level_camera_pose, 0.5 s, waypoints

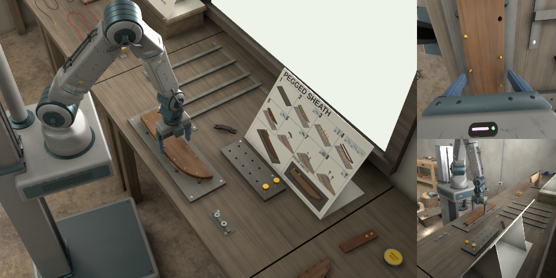R -129 1342 1163, 0 100 0, 83 0 55, 96. Base. Camera 2190, -1 75 66, 100 1 0
R468835541500600500583500555096 B500500500

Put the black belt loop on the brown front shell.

R485830551500600500569500573067
